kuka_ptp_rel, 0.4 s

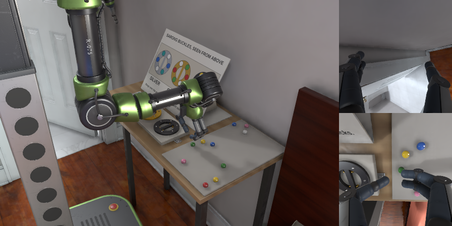R joints 5 -9 103 40 -105 78, 391 -178 45, 0 1 -100, 23 -97 -1, 22, tips 0 -21 129, 12 19 130, -12 19 131. L joints 57 28 89 9 -107 12, 452 761 260, 42 63 -66, -16 -66 -73, 126, tips 0 75 145, 12 -74 147, -12 -74 147. Torso joints 694. Base. Camera -102 -991 749, 38 75 -54, 89 -45 -1

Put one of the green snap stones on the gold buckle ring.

R: PTP_REL {A1 0.59, A2 0.22, A3 -2.02, A4 -0.38, A5 1.04, A6 -1.63}
R: GRIP(22.5)
